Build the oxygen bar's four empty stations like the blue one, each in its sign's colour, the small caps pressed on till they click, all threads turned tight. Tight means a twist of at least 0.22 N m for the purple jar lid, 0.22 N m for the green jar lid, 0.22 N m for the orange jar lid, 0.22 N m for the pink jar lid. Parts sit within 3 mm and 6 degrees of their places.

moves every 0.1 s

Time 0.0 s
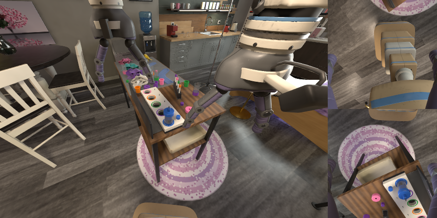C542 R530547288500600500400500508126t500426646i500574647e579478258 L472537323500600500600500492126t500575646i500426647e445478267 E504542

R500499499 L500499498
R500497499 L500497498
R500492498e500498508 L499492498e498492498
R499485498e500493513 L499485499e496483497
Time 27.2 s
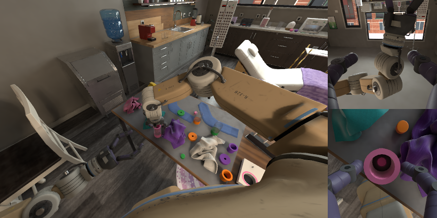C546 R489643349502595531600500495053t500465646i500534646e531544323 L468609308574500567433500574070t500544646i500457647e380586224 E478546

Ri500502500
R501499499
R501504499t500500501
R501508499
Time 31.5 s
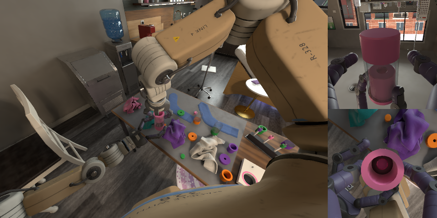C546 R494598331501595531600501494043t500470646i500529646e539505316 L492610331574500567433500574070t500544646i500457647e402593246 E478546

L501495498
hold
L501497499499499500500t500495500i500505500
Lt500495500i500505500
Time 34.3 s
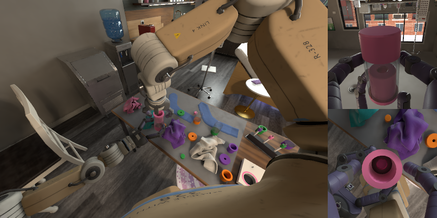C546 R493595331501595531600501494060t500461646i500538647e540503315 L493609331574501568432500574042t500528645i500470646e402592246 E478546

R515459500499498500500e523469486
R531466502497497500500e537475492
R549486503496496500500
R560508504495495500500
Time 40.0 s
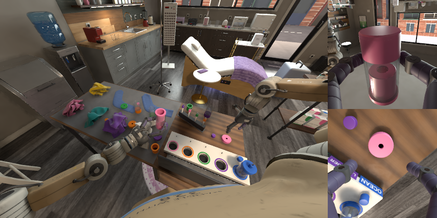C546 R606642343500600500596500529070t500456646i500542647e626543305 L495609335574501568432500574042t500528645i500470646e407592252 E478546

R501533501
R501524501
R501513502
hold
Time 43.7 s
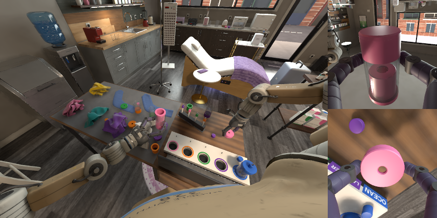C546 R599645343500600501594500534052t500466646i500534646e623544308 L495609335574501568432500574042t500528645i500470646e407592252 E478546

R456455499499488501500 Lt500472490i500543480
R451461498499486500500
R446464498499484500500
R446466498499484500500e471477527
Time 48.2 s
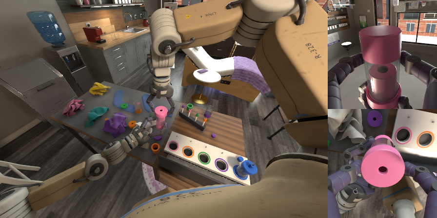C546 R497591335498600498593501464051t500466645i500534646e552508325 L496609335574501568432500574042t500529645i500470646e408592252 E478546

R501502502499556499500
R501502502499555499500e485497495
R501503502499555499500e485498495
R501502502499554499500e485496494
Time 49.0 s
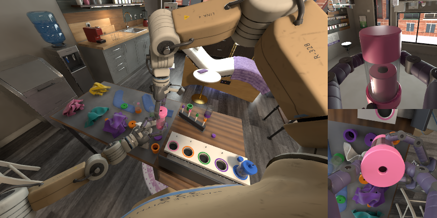C546 R497591335499600498462498407051t500466645i500534646e551508325 L496609335574501568432500574042t500529645i500470646e408592252 E478546

R501502502499555499500e486498495
R501502502499556499500e485496494
R501502502499555499500e487497495
R501502502499555499500e487499496
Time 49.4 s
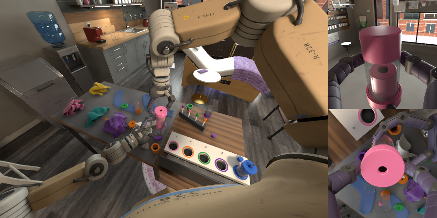C546 R497591335499600498411498454051t500466645i500534646e551507325 L496609335574501568432500574042t500529646i500470646e408592252 E478546

R501503502499555499500e488499496
R502503503499556499500
R502502502499556499500e488499496
R501502502499555499500e488498496
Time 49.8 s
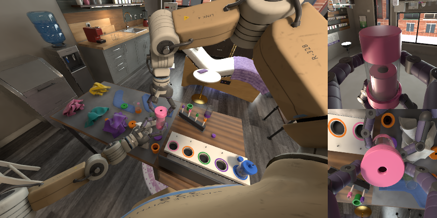C546 R497591335499600497408500539051t500466645i500534646e552508325 L496609335574501568432500574042t500529646i500470646e408592252 E478546

R501502501499554499500
R501502502499546499500
R501503502499534499500t500523493i500466489
R501502502499520500500t500508498i500488498
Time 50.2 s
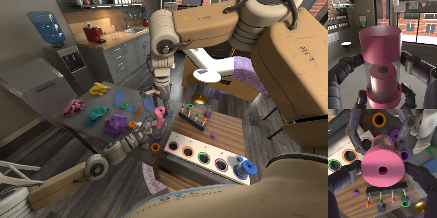C546 R497592335499600497451502587052t500466645i500534646e552510326 L496609335574501568432500574042t500529646i500470646e408593252 E478546

R501502502t500499500i500501500
R501502502500501500500t500497500i500503500
Rt500496500i500505500
R501502502t500495500i500505500
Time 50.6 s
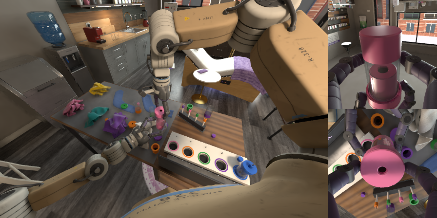C546 R497592335498600497457502590058t500463645i500537646e552511327 L496609335574501568432500574042t500529646i500470646e408592252 E478546

hold
Ri500502500
R501501502500498500500
R501501502500487501500e487492493
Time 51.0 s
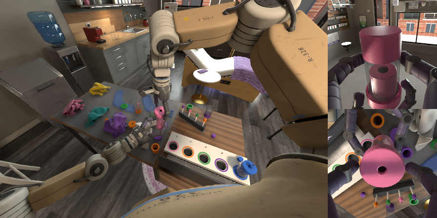C546 R497592335499600497456502590065t500459645i500540646e552511327 L496609335574501568432500574042t500529646i500470646e408592252 E478546

R501501502500474501500
R500501502500460501500
R500501502501449501500
R500501502501445501500
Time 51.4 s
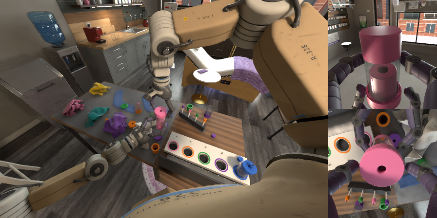C546 R497592336499600497423501564065t500459645i500540646e551508325 L496609335574501568432500574042t500529646i500470646e408593252 E478546

R501501502501443502500e486486488
R501501502501443502500
R501501501501444501500
R501501501501444501500
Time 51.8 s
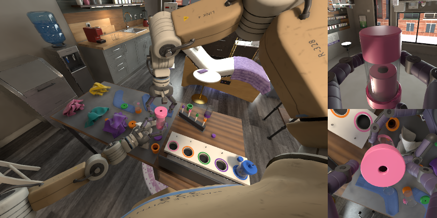C546 R497592335499600498403499477065t500459645i500540646e550504322 L496609335574501568432500574042t500529646i500470646e408593252 E478546

R500501502500443501500e485488487
R500500502500444502500
R501501502501444502500
R502501502501444502500e489496493
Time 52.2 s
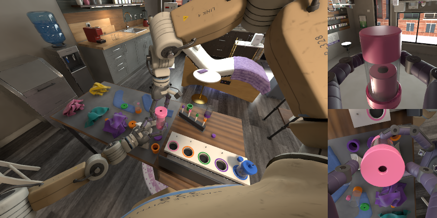C546 R496592335499600498441497419065t500459645i500540646e549500319 L496609335574501568432500574042t500529646i500470646e408592252 E478546

R501501502501443501500e489499495
R501501502501443501500e489500496
R501501502501444501500
R501501501501443502500e490498495
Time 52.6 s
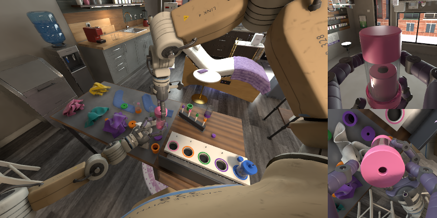C546 R497591335499600498529499404065t500459645i500540646e549499319 L496609335574501568432500574042t500529646i500470646e408592252 E478546

R501500502501444502500
R501501502501444501500e490499496
R501501502501444501500e489500497
R501501502500443501500
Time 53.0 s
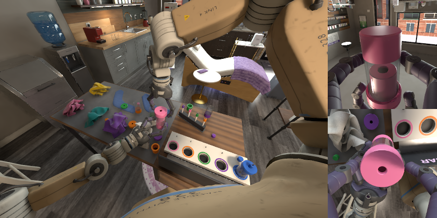C546 R497591335498600498585501447065t500459645i500540646e550500320 L496609335574501568432500574042t500529646i500470646e408592253 E478546

R501501502500443501500e489499495
R501501502501443502500
R501501502501444502500e490499496
R501500503501444501500e489499496
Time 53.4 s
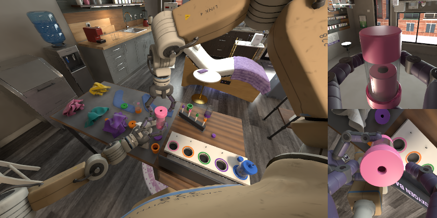C546 R497591335498600498593503536065t500459645i500540646e550499319 L496609335574501568432500574042t500529646i500470646e408592253 E478546

R501501502501444501500
R501501502501444501500e488499495
R501501502500445501500
R501501502500453501500
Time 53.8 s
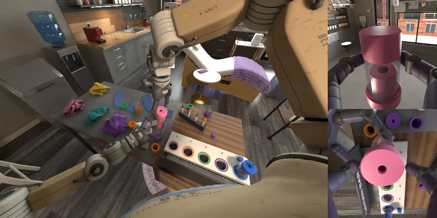C546 R497591335498600498548503588065t500459645i500540646e550499319 L496609335574501568432500574042t500529646i500470646e408592253 E478546

R501501502500465501500t500505500i500495500
R501501502500480501500
hold
Rt500504500i500495500
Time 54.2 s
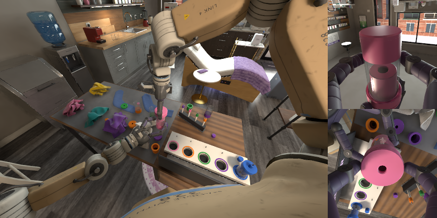C546 R497591335498600497507503600058t500463646i500537646e549498318 L496609335574501568432500574042t500529646i500470646e408592253 E478546

R501502502500500500500t500500501i500495500
Rt500506500i500491499
Rt500518496i500475494
Rt500529491i500462486
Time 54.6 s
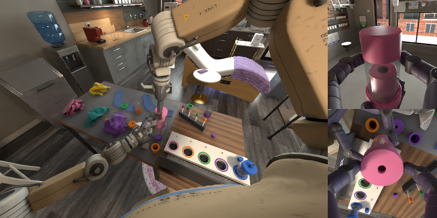C546 R497591335498600497507503600054t500464646i500534646e549498318 L496609335574501568432500574042t500529646i500470646e408592252 E478546

Rt500530490i500458484
Rt500531489i500456482
Rt500530490
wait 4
R501500502
hold
hold
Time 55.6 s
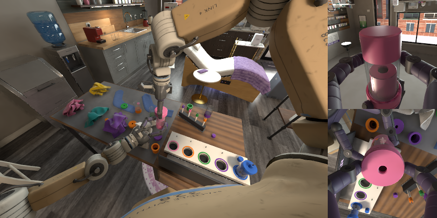C546 R497591335498600497507503600052t500466645i500534646e549498318 L496609335574501568432500574042t500529646i500470646e408592252 E478546

hold
R500501502500512500500
R500501502500526500500
R501501503499540499500
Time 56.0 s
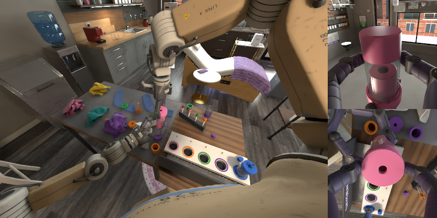C546 R497591335498600498531503595052t500466645i500534646e549498318 L496609335574501568432500574042t500529646i500470646e408592253 E478546

R501501502499550499500
R501501502499554499500
R501501502499555498500 Lt500471489i500541482
R501501502499556498500
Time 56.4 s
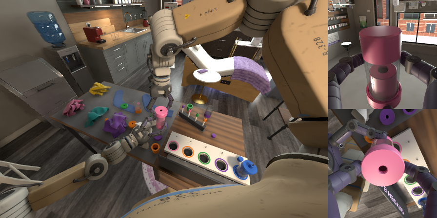C546 R497591335499600497589503546052t500466645i500534646e551502322 L496609335574501568432500574042t500529646i500470646e408592253 E478546

R501501502499556499500
R501501502499555499500
R501501502499556498500
R501501502499556498500
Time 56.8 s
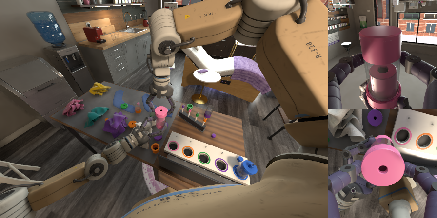C546 R497591335498600498595501468052t500466645i500534646e552507324 L496609335574501567433500574042t500529646i500470646e408592252 E478546

R501501502499556499500e487501497
R501501502499555499500
R501500502499556498500e486496494
R501501502499555498500e486496494
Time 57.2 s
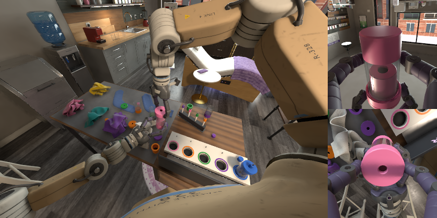C546 R497591335499600498543498410052t500466645i500534646e552508325 L496609335574501568432500574042t500529646i500470646e408592252 E478546

R500501502499555499500e486494493
R501501502499554499500
R501501502499555499500e487497495
R501501502499557499500
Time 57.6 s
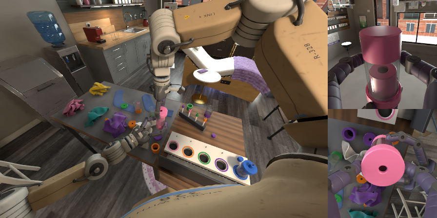C546 R497591335498600498476497403052t500466645i500534646e552508325 L496609335574501568432500574042t500529646i500470646e408592253 E478546

R501500502499556498500e487497495
R501501502499555498500e487497495
R501501502499555499500e487495494
R501501502499555499500
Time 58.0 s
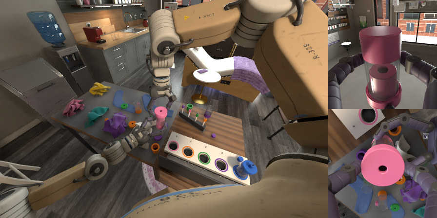C546 R497591335499600498414498449052t500466645i500534646e552508325 L496609335574501568432500574042t500529646i500470646e408592252 E478546

R502501502499556499500e488497495
R501501502499555499500
R501500501499556499500e487495494
R501501502499555499500
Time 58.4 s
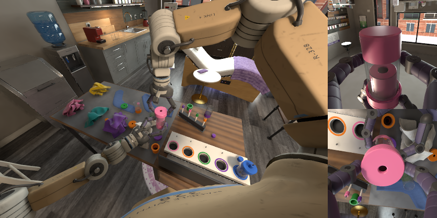C546 R497591335498600498403499526052t500466645i500534646e552508325 L496609335574501568432500574042t500529646i500470646e408592252 E478546

R501501502499554499500e486497495
R501501502499545499500
R501500502499535499500t500523494i500465489e487498495
R500501502499520500500t500508499i500488498
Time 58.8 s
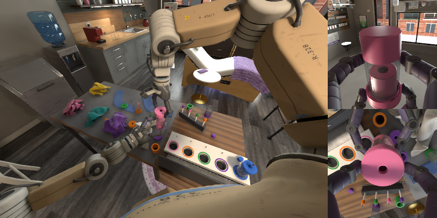C546 R497591335499600497443501582052t500466645i500534646e552508325 L496609335574501568432500574042t500529646i500470646e408592252 E478546

Rt500499500i500501500
Rt500497500i500503500
Rt500496500i500505500
Rt500495500i500505500
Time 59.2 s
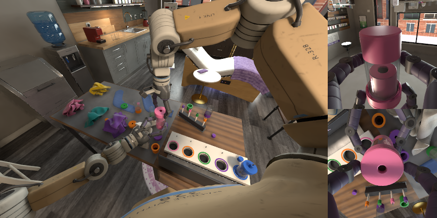C546 R497591335498600497445501583060t500462646i500538646e552509325 L496609335574501568432500574042t500529646i500470646e408592252 E478546

hold
Rt500498500i500502500
R501501502500498500500
R501501502500487500500
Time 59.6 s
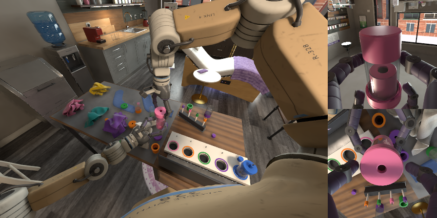C546 R497591335498600497443501582065t500459646i500541646e552508325 L496609335574501568432500574042t500529646i500470646e408592252 E478546

R501501502500474500500
R501501502501459501500
R501501502501448502500e487487489
R501501502501444502500
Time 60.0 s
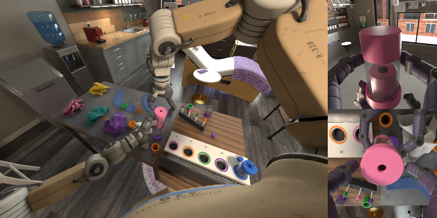C546 R497591335498600498410500543065t500459646i500541646e551506324 L496609335574501568432500574042t500529646i500470646e408592252 E478546

R501500502501442501500
R501501502501443501500
R501501502500443501500e485487487
R501501502500443502500
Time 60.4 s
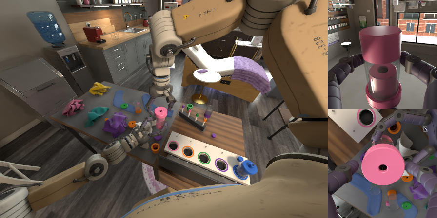C546 R497591335499600498407498463065t500459646i500541646e550502321 L496609335574501568432500574042t500529646i500470646e408592252 E478546

R501500502501442502500
R501501502501443502500e487494491
R501501502501444501500e488499495
R501501502501452501500
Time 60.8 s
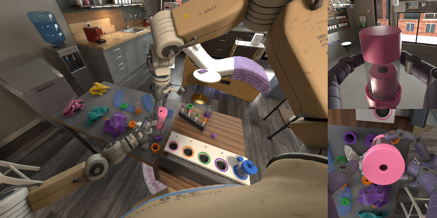C546 R497591335499600498465497406065t500459646i500541646e550499319 L496609335574501568432500574042t500529646i500470646e408592253 E478546

R501501502500465501500t500505500i500495500
R501501502500481501500
R501501502500493500500t500505500i500495500
Rt500505500i500495500
